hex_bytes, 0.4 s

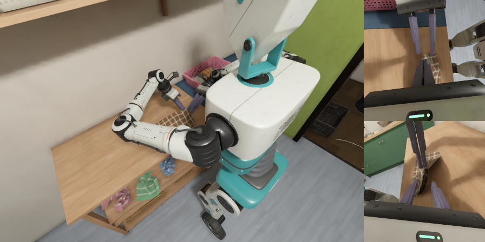R -12 709 710, -65 51 -57, -37 44 82, 44. L -60 667 692, 39 91 9, 61 -19 -77, 2. Base. Camera 773, -7 75 66, 100 9 0

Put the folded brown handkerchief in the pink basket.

8027E39518AA82C81BA8D800800800800800800FFF800800800
